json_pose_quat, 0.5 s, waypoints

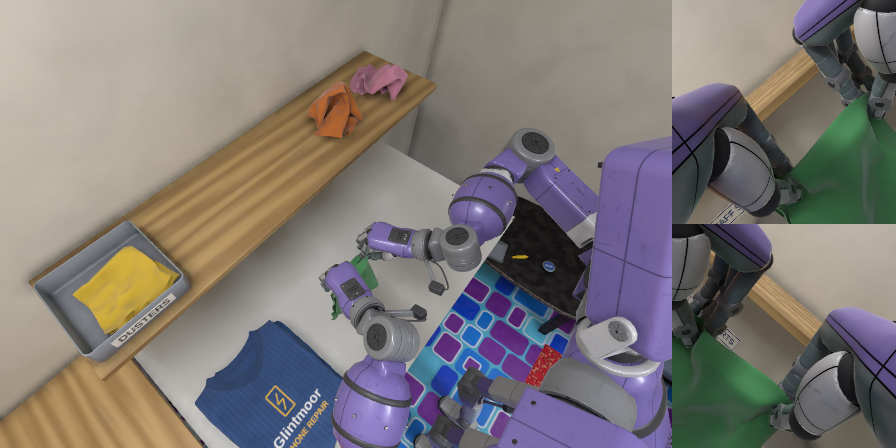R 507 50 1116, 42 10 -90, 85 29 43, 0, tips 12 36 124, 18 48 124, 4 49 126, -12 47 122. L 507 142 1115, 42 -11 -90, -85 30 -43, 0, tips 15 -36 124, 17 -50 125, 3 -47 126, -13 -47 122. Base. Camera 304 392 1826, 36 -42 -83, -76 -65 0
{"right": {"position": [0.507, 0.050, 1.116], "rotation": [0.144, 0.573, 0.789, 0.171], "gripper": 0.000, "thumb": [0.012, 0.036, 0.124], "index": [0.018, 0.048, 0.124], "middle": [0.004, 0.049, 0.126], "ring": [-0.012, 0.047, 0.122]}, "left": {"position": [0.507, 0.142, 1.115], "rotation": [0.143, -0.567, 0.793, -0.170], "gripper": 0.000, "thumb": [0.015, -0.036, 0.124], "index": [0.017, -0.050, 0.125], "middle": [0.003, -0.047, 0.126], "ring": [-0.013, -0.047, 0.122]}, "base": [0.000, 0.000, 0.000]}

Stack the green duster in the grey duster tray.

{"right": {"position": [0.513, 0.084, 1.220], "rotation": [0.188, 0.563, 0.778, 0.204], "thumb": [0.017, 0.059, 0.115], "index": [0.019, 0.034, 0.119], "middle": [0.004, 0.041, 0.122], "ring": [-0.012, 0.048, 0.122]}, "left": {"position": [0.513, 0.178, 1.219], "rotation": [0.188, -0.556, 0.784, -0.199], "thumb": [0.018, -0.061, 0.114], "index": [0.019, -0.033, 0.118], "middle": [0.005, -0.039, 0.121], "ring": [-0.013, -0.048, 0.122]}}
